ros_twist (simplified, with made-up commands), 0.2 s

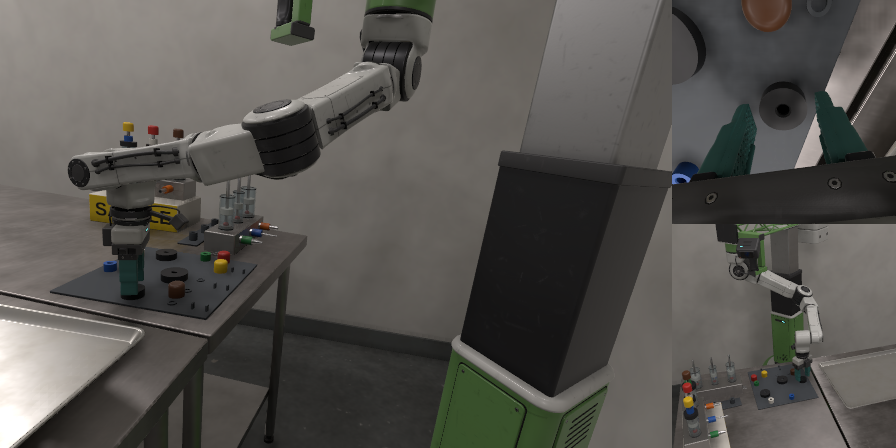R 453 476 36, 0 0 -100, -96 27 0, 54. Base. Camera -314 545 373, 79 -56 -24, -55 -83 12

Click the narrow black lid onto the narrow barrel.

twist: {linear: {x: 0.003, y: -0.003, z: -0.050}, angular: {x: 0.00, y: 0.00, z: 0.00}}
gripper: {position: 0.054}
cmd_vel: {linear: {x: 0.000, y: 0.000}, angular: {z: 0.00}}
